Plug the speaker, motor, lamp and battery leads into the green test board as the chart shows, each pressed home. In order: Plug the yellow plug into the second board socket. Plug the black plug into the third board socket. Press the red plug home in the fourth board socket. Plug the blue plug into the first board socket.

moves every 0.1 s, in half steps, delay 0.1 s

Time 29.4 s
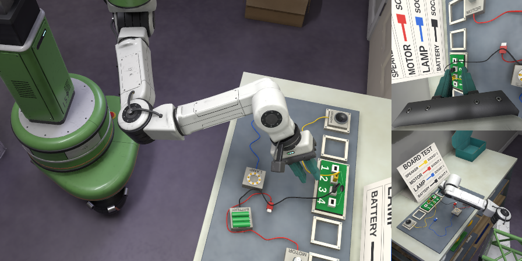C557 R568738367548582468420556523025e463725403

R478504495537588484500e522506503
R479504493533588483500e524506504
R479504493529590482500e524504504
R479506493528590479500
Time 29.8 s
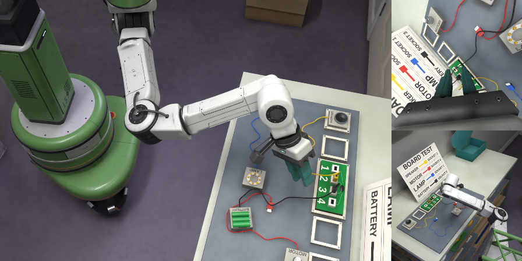C557 R564739366535586462460550577025e468727404

R479506493524590478500
R481504494520592477500e523508505
R479504493516592478500e506478500
R478504495514592477500e496464499
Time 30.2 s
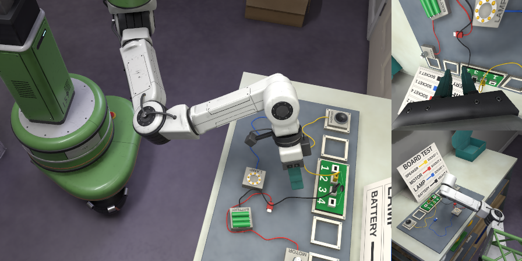C557 R559740365522588457525537589025e471727405

R477504493509592473500e489454494
R478506495505592472500
R475510492501592471500
R477518493497590470503
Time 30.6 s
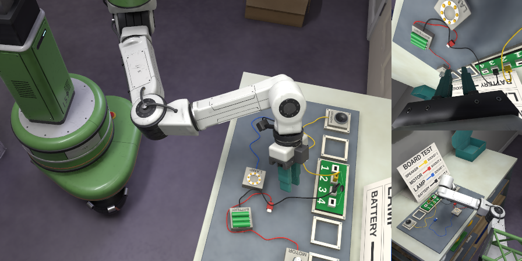C557 R554742363508587452581523554025e472724405

R473524491489588469500
R473534491483582469500
R476546490480558477500
R480552491479532487500e445424482
